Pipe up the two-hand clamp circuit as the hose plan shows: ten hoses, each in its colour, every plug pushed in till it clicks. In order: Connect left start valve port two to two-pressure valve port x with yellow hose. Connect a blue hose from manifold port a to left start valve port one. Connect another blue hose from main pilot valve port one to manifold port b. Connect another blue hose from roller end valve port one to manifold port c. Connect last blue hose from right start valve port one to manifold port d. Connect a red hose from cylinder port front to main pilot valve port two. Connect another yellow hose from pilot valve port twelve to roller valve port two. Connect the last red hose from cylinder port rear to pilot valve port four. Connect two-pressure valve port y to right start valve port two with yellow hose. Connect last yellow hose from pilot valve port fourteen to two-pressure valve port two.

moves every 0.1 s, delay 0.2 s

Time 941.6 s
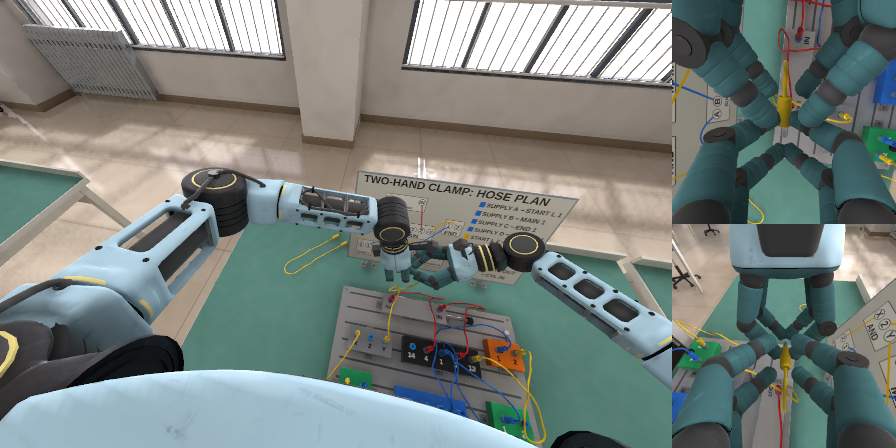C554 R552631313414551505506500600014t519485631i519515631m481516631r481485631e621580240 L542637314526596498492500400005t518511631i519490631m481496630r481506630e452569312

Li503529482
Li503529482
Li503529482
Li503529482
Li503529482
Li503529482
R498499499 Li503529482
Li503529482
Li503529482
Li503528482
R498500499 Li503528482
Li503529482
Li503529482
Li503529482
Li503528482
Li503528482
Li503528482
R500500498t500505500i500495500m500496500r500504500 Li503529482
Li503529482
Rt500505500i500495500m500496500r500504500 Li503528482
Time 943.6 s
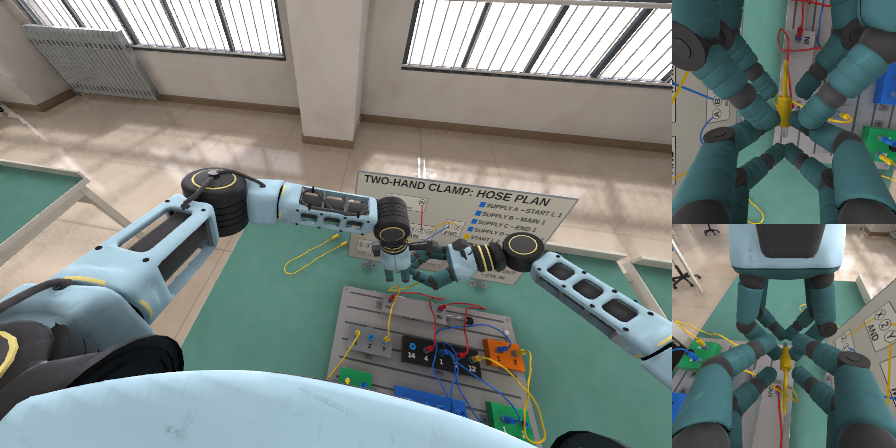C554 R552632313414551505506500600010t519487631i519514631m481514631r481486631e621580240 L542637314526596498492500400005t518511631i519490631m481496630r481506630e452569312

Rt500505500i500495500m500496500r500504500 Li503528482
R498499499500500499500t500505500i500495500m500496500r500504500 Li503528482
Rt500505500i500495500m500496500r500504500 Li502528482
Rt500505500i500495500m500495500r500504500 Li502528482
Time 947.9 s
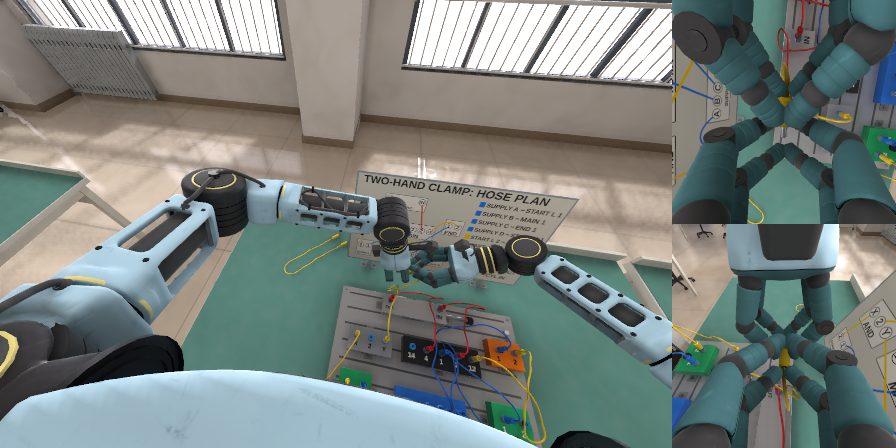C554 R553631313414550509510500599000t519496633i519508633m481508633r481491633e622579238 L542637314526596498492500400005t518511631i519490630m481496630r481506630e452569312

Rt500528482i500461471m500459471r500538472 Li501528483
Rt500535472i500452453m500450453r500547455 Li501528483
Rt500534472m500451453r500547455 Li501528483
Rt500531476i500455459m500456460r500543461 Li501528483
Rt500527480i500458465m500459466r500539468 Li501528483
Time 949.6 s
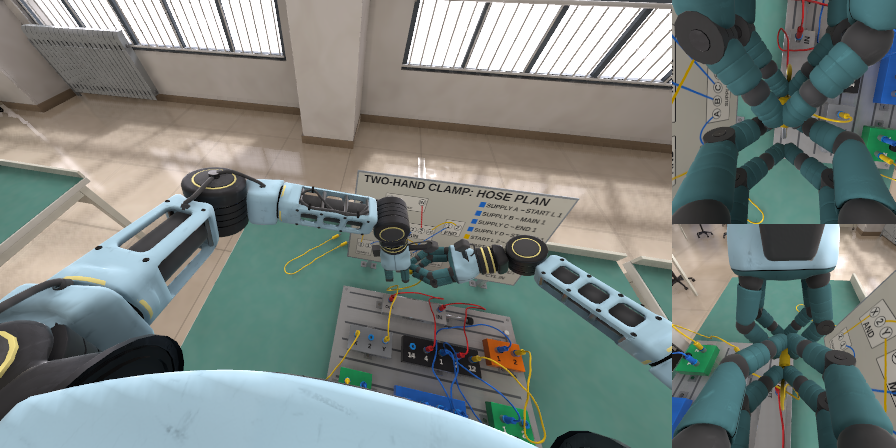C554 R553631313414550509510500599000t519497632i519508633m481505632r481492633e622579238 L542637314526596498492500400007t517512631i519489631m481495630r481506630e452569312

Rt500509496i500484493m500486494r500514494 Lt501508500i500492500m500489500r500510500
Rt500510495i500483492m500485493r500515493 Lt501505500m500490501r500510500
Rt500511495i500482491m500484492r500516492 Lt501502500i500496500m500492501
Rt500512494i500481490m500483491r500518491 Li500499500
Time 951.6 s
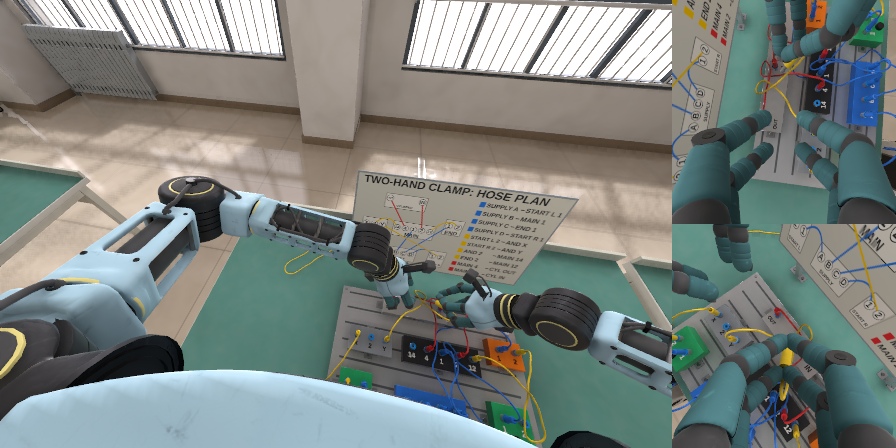C554 R574638289477591533584502553000t519497632i519508633m481505632r481492632e630552219 L546634290557582498495501400022t519519631i519481631m481482631r481520631e441578309

R542513458475541493500t500508496i500485493m500488494r500513494 L521508436498499475500e497556460
R545513455476542496500t500509496i500484493m500487494r500514494 L518507445499499478500e498549459
R548514451477543499500t500510495i500483492m500486493r500515493 L514506458499499483500e498537464
R550514448479544502500i500482492m500485493r500516493 L509505470500499488500e498526471
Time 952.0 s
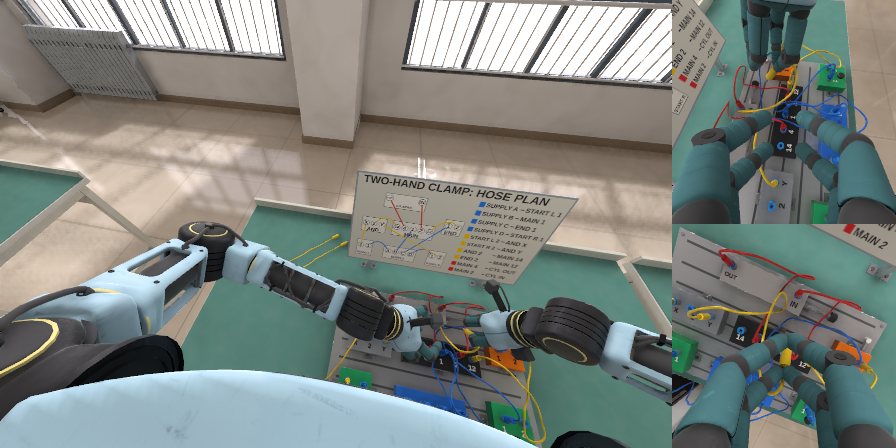C554 R589642274498599511600502505000t519497632i519508633m481505632r481492632e629547217 L555636268579561497496500400022t519519631i519481631m481481631r481520631e440597296

R552515445481544504500t500511495i500481491m500484492r500517492 L504503483
R552515443483543506500t500512494i500480490m500482491r500518491e493476486
R548518445486541507500t500513493i500478489m500481490r500519490 L499500498500500499500
R543522451489537508500i500477488m500480489r500521489
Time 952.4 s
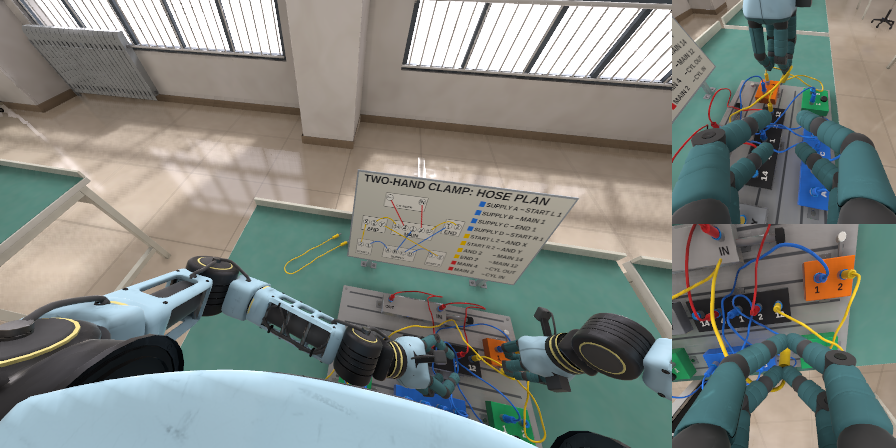C554 R608648255493599489588501452000t519498632i519508633m481505632r481492632e627537212 L558637260585553498497500400022t519519631i519481631m481481631r481520631e440604289

R533529461492529507500t500514492i500476487m500479488r500522488
R524534472494521505500t500515492i500475486m500478487r500523487
R513533482496513504500t500515491i500474485m500477486r500524486
R507526490497507502500t500516491i500472484m500476485r500525485
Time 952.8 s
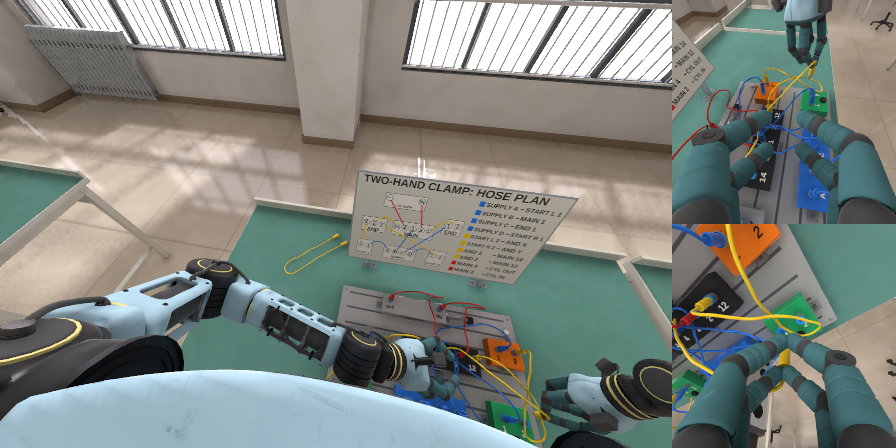C554 R621658240477596483562501422000t519498631i519508633m481504632r481493632e627539212 L558637260585553498497500400022t519519631i519481631m481481631r481520631e439604289

R502515495t500517490i500471483m500475484r500526484
Ri500470482m500474483r500527484
Rt500518489i500469481m500473482r500528482
Rt500519489i500468480m500472481r500529482
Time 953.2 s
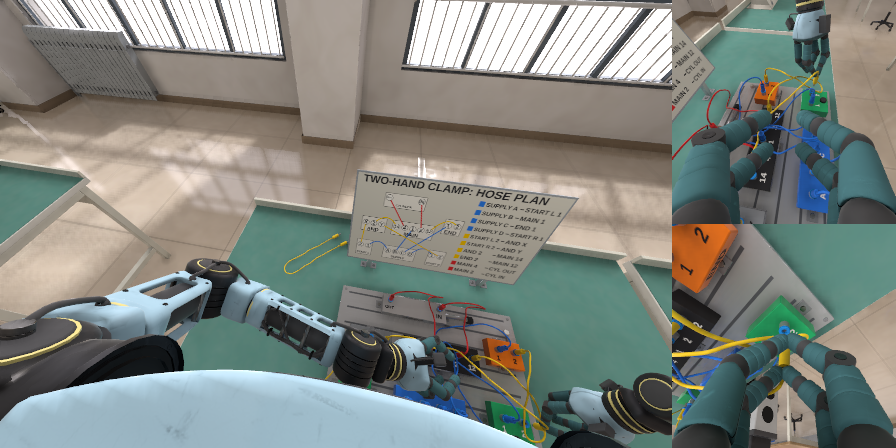C554 R623665238474595482557500418000t519498631i519508633m481504632r481493632e628545214 L558637260585553498497500400022t519519631i519481631m481481631r481520631e439604289

R499499499t500520488i500467479m500471480r500530481
Ri500466478m500470479r500531480
Rt500521487i500465477m500469478r500532479
Rt500521486i500464475m500468477r500533477 L500500500
Rt500522486m500467476r500534477
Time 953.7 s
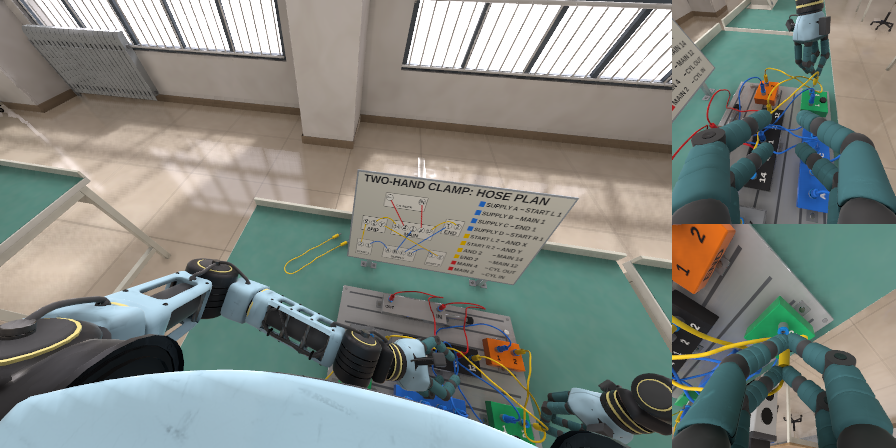C554 R623665238475595482557500418000t519499631i519508633m481504632r481493632e628545214 L558637260585553498497500400022t519519631i519481631m481481631r481520631e439604289

Rt500523485i500462473m500466475r500535475
Rt500523485i500462472m500465474r500536474
Rt500524484i500461471m500464472r500537473
Rt500524483i500460469m500464471r500538471
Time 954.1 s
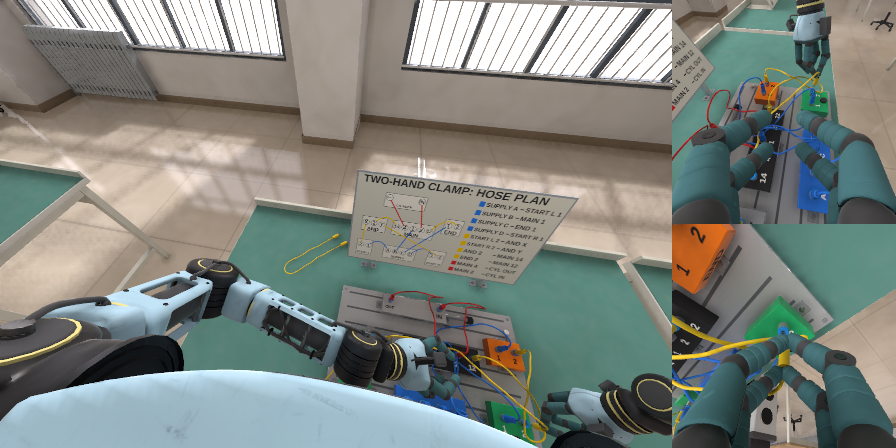C554 R623665238475595482557500418000t519499631i519508633m481504632r481493632e628545214 L558637260585553498497500400022t519519631i519481631m481481631r481520631e440604289

Rt500525483i500459469m500463470
Rt500526482i500458467m500462469r500539469
Ri500457466m500461468r500540468
Rt500527481i500457465m500461466r500540467
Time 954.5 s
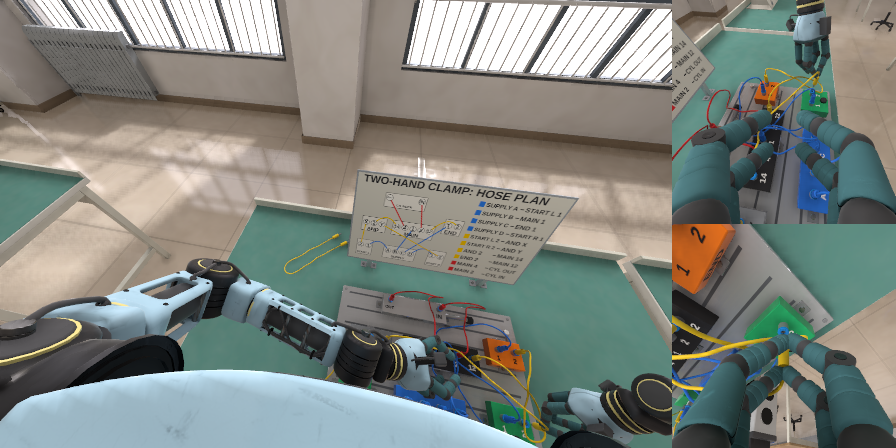C554 R623665238475595482557500418000t519499631i519508633m481504632r481493632e628545214 L558637260585553498497500400022t519519631i519481631m481481631r481520631e440604289

Rt500527480i500456463m500460465r500541466
Rt500528479i500455462m500459464r500541465
Ri500455461m500459463r500542464
Rt500529478i500454459m500458461r500542462
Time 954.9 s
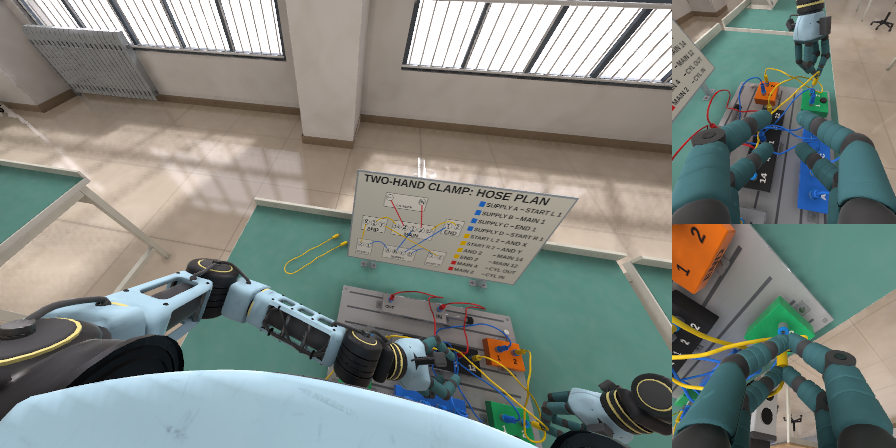C554 R623665238475595482557500418000t519500630i519508633m481503632r481494632e628545214 L558637260585553498497500400022t519519631i519481631m481481631r481520631e440604289

Ri500454458m500458460r500543461
Rt500530477i500453457m500457459r500543460
Rt500530476i500452456m500457458r500544459
Rt500531475i500452454m500456456r500544457
Ri500452453m500456455r500545456
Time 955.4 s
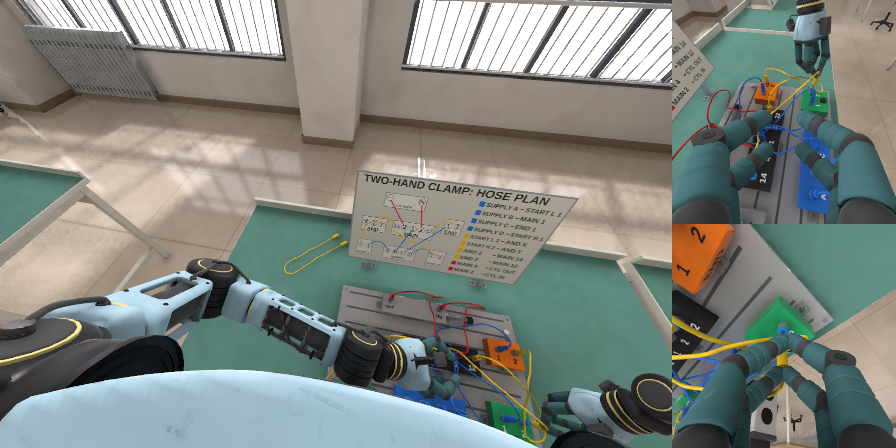C554 R623665238475595482557500418000t519500630i519508633m481503632r481494632e628545214 L558637260585553498497500400022t519519631i519481631m481481631r481520631e440604289

Rt500531474i500451452m500455454
R499502499t500529477i500453457m500457459r500543460
R499507498t500527481i500456463m500460465r500540466
R499511497t500523484i500459469m500464471r500537472
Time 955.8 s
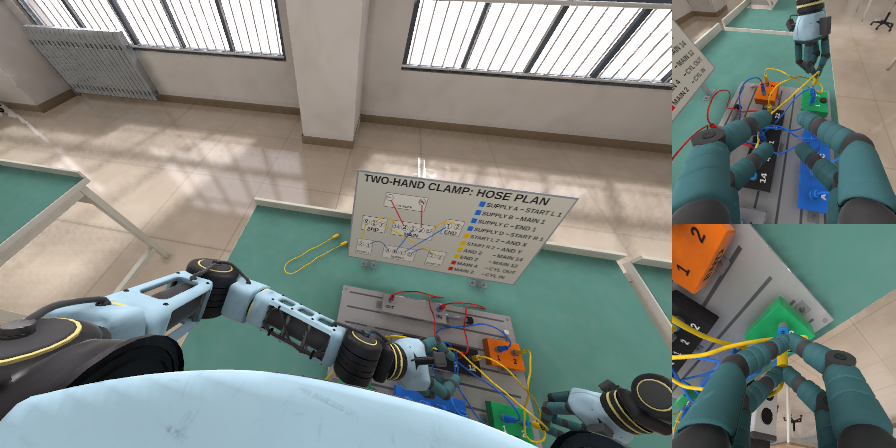C554 R623666238475595482557500418000t519500630i519508633m481503632r481494632e628545214 L558637260585553498497500400022t519519631i519481631m481481631r481520631e440604289

R499511497
R499508499t500524483i500458467m500463469r500538470
R500506500t500525482i500458466m500462468r500539469
R499504500t500526482i500457465m500461467r500539468
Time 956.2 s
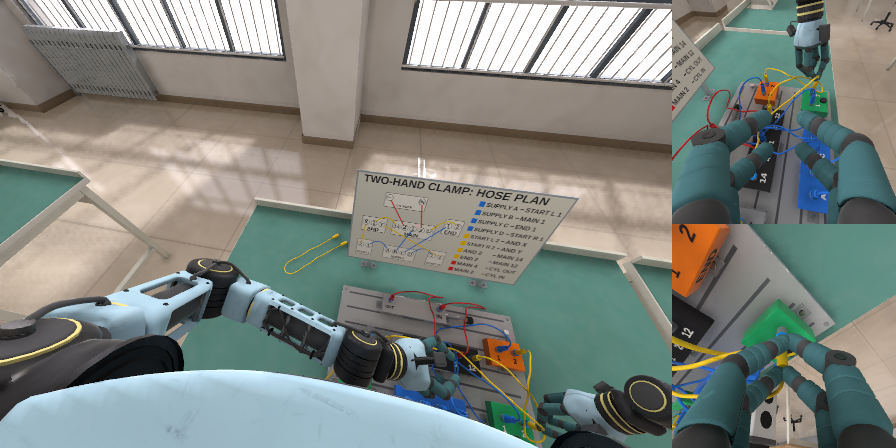C554 R623669237474595482557500418000t519500630i519508633m481504632r481494632e629548215 L558637260585553498497500400022t519519631i519481631m481481631r481520631e440604289

R499503500t500526481i500456464m500460466r500540467
Rt500527480i500455462m500460464r500541465
Rt500524484i500459468m500463470r500537471
Rt500521487i500463474m500467476r500533477
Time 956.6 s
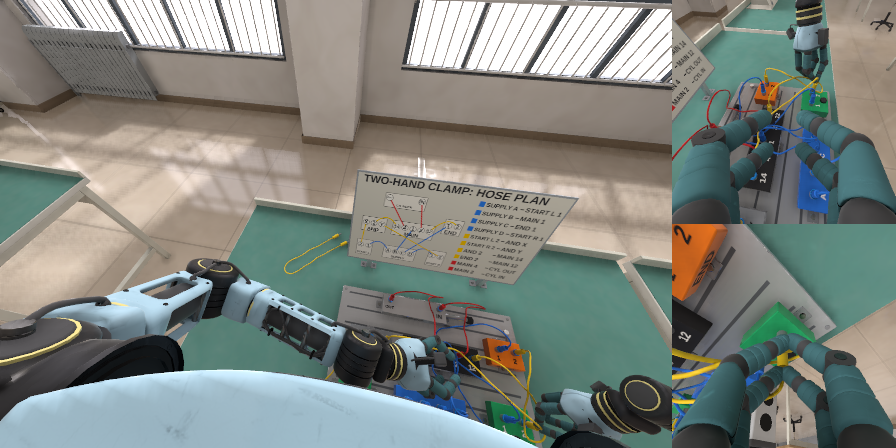C554 R623671237474595482557500418000t519500630i519508633m481503632r481494632e629549216 L558637260585553498497500400022t519519631i519481631m481481631r481520631e440604289

Rt500517490i500468479m500472481r500528482
Rt500514493i500473485m500477487r500523487
Rt500511495i500478489m500482491r500518491
Rt500512494i500477488m500481489r500519490
Rt500513493i500476487m500480488r500521489
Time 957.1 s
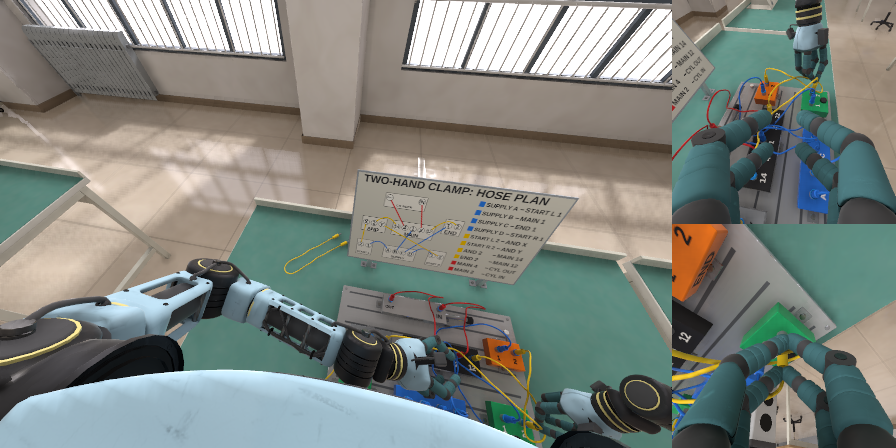C554 R623671238474595482557500418000t519499631i519508633m481504632r481493632e629549216 L558637260585553498497500400022t519519631i519481631m481481631r481520631e440604289

Rt500514492i500475486m500478487r500522488
Rt500515492i500473485m500477486r500523487
Rt500516491i500472484m500476485r500524486
Ri500471483m500475485r500525485
Rt500517490i500470482m500474483r500526484
Rt500518490i500469481m500473483r500527483
Rt500518489i500468480m500472481r500528482
Rt500519489i500467479m500471481r500529481
Rt500520488i500466478m500470479r500530480
R499500500i500465476m500469478r500531479
R500501501t500521487i500464475m500468477r500532478
R501502502t500521486i500463474m500467476r500533477
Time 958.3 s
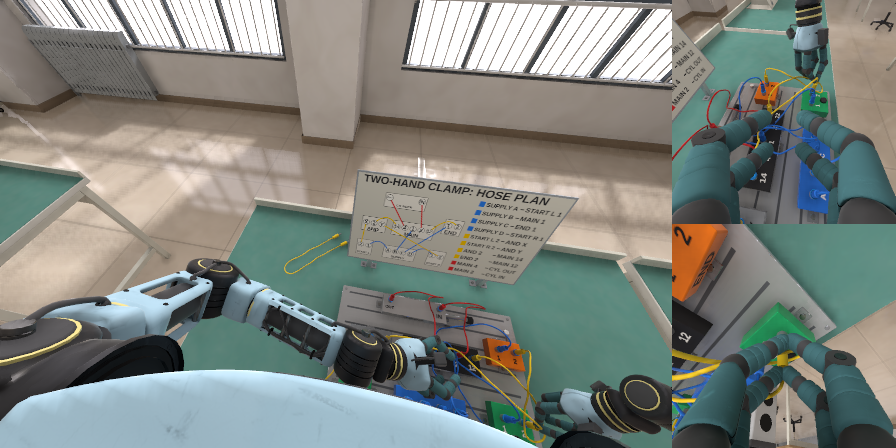C554 R623671238475595482557500418000t519499631i519508633m481504632r481494632e629549216 L558637260585553498497500400022t519519631i519481631m481481631r481520631e440604289

R501504502t500522486i500462473m500466475r500534476
R500506501t500523485i500461472m500466474r500535475
R499508500t500519489i500466478m500470480r500530480
R499509499t500515492i500471483m500475485r500525485
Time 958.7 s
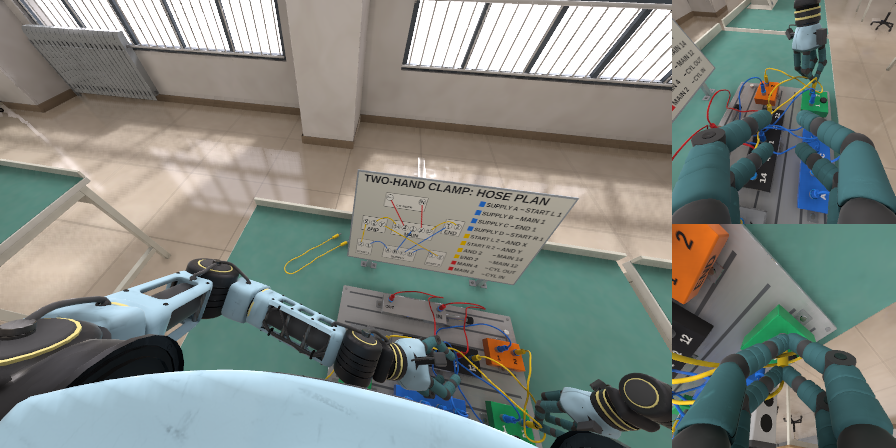C554 R624672238474595482557500418000t519500631i519508633m481504632r481494632e629551216 L558637260585553498497500400022t519519631i519481631m481481631r481520631e440604289

R499509499t500511495i500477488m500481490r500519490
R499510498t500508497i500483492m500487494r500513494
R499512498t500507497i500486493m500489495r500511495
R499509499t500507497m500489495
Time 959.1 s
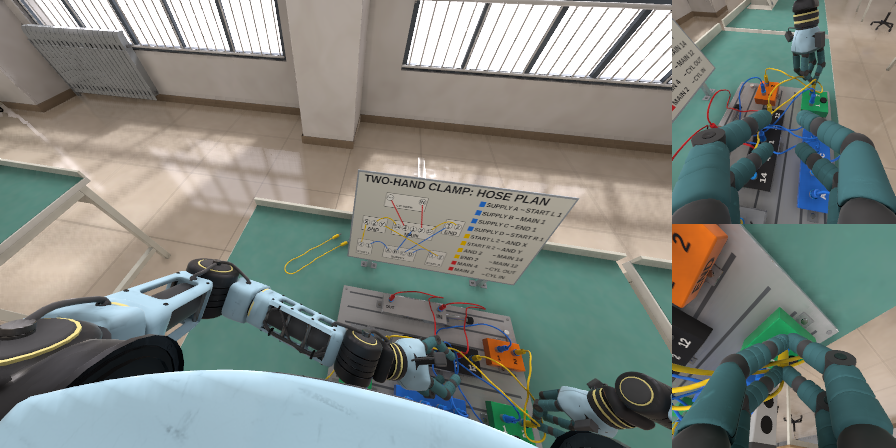C554 R625673239474595482557500418000t519499631i519509633m481504632r481493632e630553217 L558637260585553498497500400022t519519631i519481631m481481631r481520631e441604289

Rt500508496i500484492m500488494r500513494
R498508499t500509496i500483492m500487494r500514494
Rt500510495i500481491m500485493r500515493
Ri500480491m500484493r500516493
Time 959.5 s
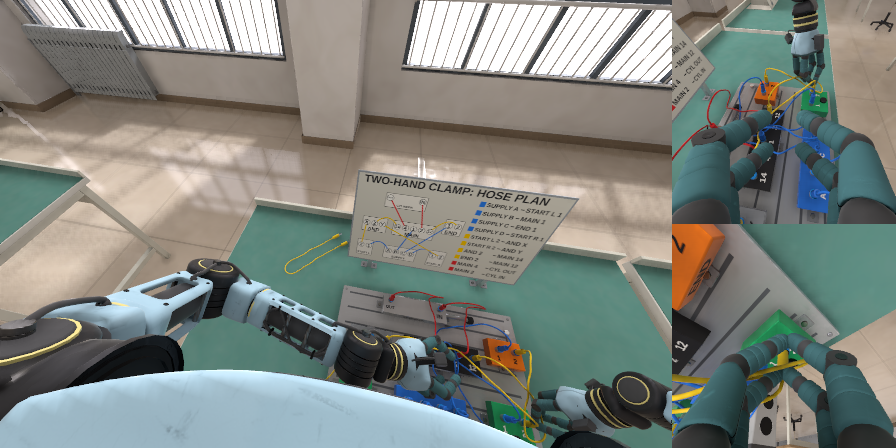C554 R625674239474595481557500418000t519499631i519509633m481505631r481493631e630553217 L558637260585553498497500400022t519519631i519481631m481481631r481520631e441604289

Rt500511494i500479489m500483491r500517492
Rt500512494i500478489m500481491r500519491
Ri500476488m500480490r500520491
Rt500513493i500475487m500479489r500521490
Rt500514493i500474486m500478488r500522489
Rt500515492i500473485m500477487r500523488
Rt500515491i500472484m500476486r500524487
Rt500516491i500471483m500474485r500525486
Rt500517490i500469482m500473484r500526485
Rt500517490i500468481m500472483r500528484
Rt500518489i500467480m500471482r500529483
Ri500466479m500470481r500530482
Rt500519488i500465478m500469480r500531481
Rt500520488i500464477m500468479r500532480
Rt500520487i500463475m500467478r500533479
Rt500521486i500462474m500466476r500534477
Ri500462473
Rt500522485i500461471m500465474r500535475
Rt500523485i500460470m500464473r500536474
Rt500523484i500459469m500463472r500537473
Rt500524484i500458468m500462471r500538472
Rt500524483i500457467m500461470r500539471
Rt500525482i500457465m500461468r500539469
Ri500456464m500460467r500540468
Rt500526481i500455463m500459466r500541467
Ri500454462m500459465r500542466
Rt500527479i500454460m500458463r500542464
Ri500453459m500457462r500543463
Rt500528479i500453458m500457461r500543462
Rt500528478i500452456m500456459r500544460
Ri500451455m500456458
Rt500529477i500451454m500455457r500545458
Rt500530476i500450452m500455456r500546457
Rm500454455r500546456
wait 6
Ri500450451
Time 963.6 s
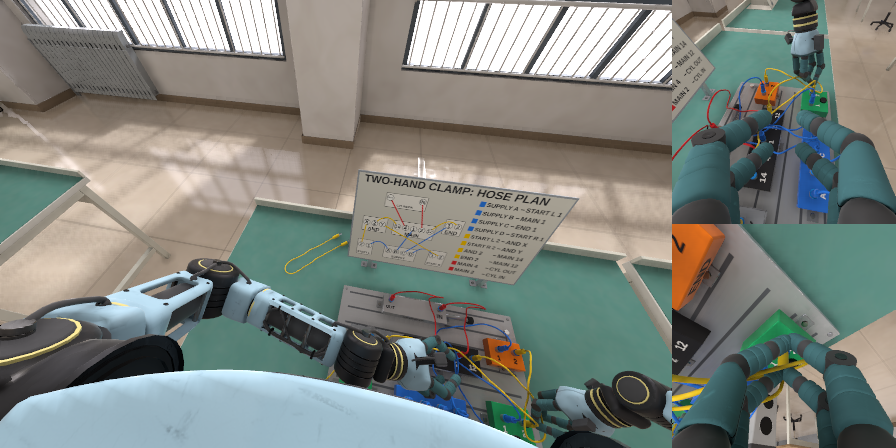C554 R625674239474595481557500418000t519501630i519509633m481504631r481493631e630553217 L558637260585553498497500400022t519519631i519481631m481481631r481520631e441604289

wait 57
R499505499
R499502499
R499499499
R499497499t500529476i500451453m500455456r500546457
R498496499t500520485i500459467m500464470r500537471
Rt500501497i500483489m500488491r500514491
Rt500486501i500503497m500509499r500493499
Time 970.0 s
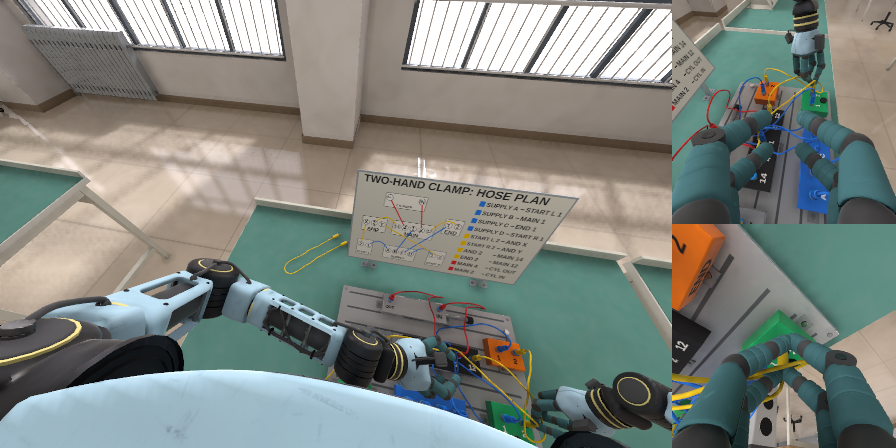C554 R624674238474595482557500418000t519501629i519509633m481504632r481493632e629552217 L558637260585553498497500400022t519519631i519481631m481481631r481520631e440604289

Rt500486502i500507498m500512500r500490500
Rt500489502m500513501r500489501
Rm500507501r500493501
Rm500502500r500498500
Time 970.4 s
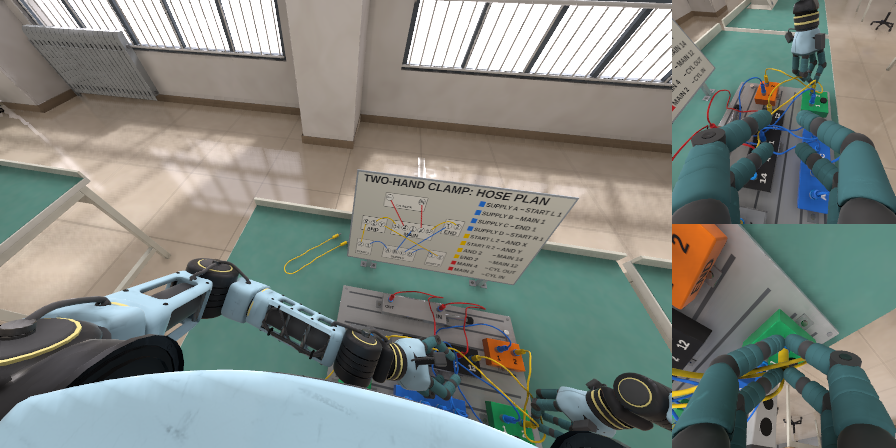C554 R624673238475595482557500418010t519487631i519513631m481513631r481486631e629552216 L558637260585553498497500400022t519519631i519481631m481481631r481520631e440604289

R500499499 L498500501t500495500i500505500m500505500r500494500
R502491501r500501500 L492500506500499502500
R504482502t500494500i500506500m500505500r500495500 L484501513500498504500i500505500m500505500r500494500
R505470504t500482500i500517500m500517500r500483500 L472503523500496507500t500495500i500505500m500505500r500494500
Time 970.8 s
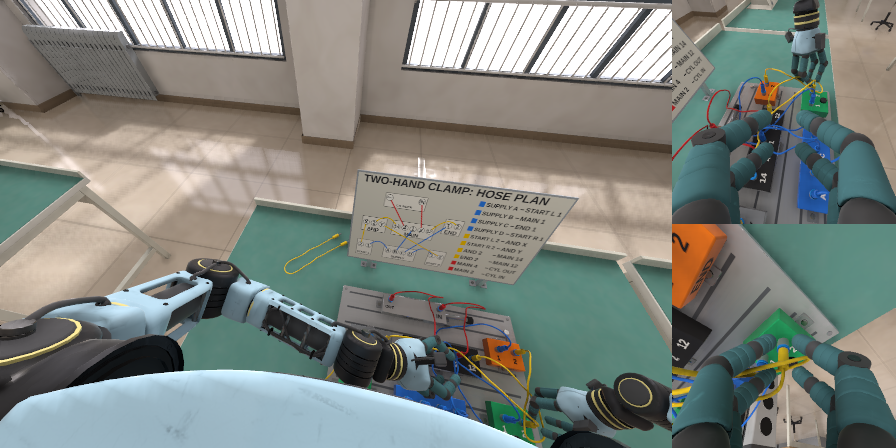C554 R624673238475595482557500418014t519485631i519515631m481516631r481484631e629551216 L558637261585553498497500400018t519517631i519483631m481483631r481517631e439604289

R506463505t500482500i500518500m500518500r500482500 L460504533500495510500t500495500i500505500m500505500e472479517
R505463504 L450506543500494514500t500499500i500501500m500501500r500498499e465470521
R504468503 L444507549500493516500t500495498i500509497m500509497r500490496e462463521
R502472502 L441508552499493517500t500499500i500501500m500501500r500498500e461460517
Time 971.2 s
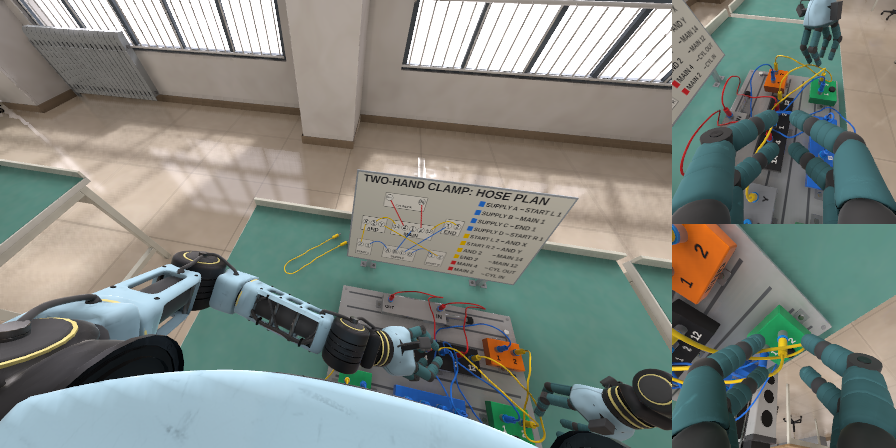C554 R627661240475595482557500418047t519468631i519531631m481531631r481469631e628542213 L544638272578563502503500400006t519511631i519489631m481489631r481511631e429597295

R501473501 L440509553499492517500t500494498i500509496m500509496r500490496e461460513
R499474502 L440512553499492516500t500489495i500516492m500516492r500484492e463462507
R497475505 L440516553499493515500t500501501i500498501m500498501r500503501e467465502
R493476512 L441520552498493514500e471469498
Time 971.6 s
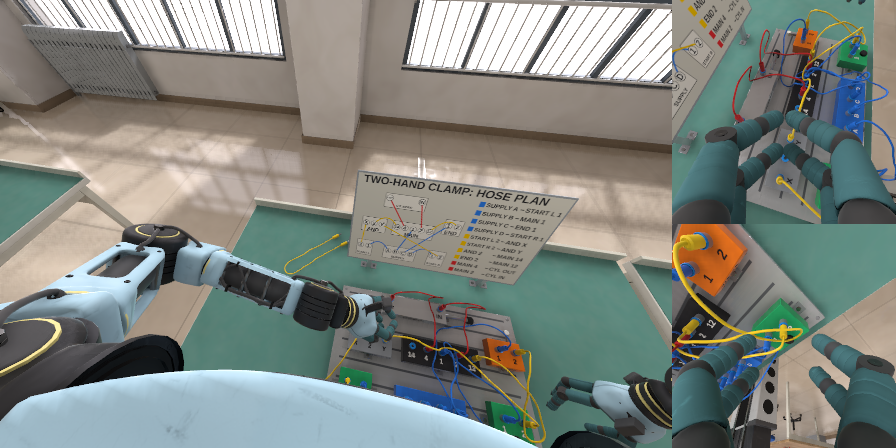C554 R628651241475595482557500418051t519466631i519534631m481534631r481466631e626535210 L523642291563577508512500401000t519507629i519495629m481493629r481505629e414583299

R488479519 L442524552498493513500e475474496
R478484533 L442529550498494512500e480479495
R469488545 L444532549498494511500e485485495
R462491556 L444535548498494510500e491490497
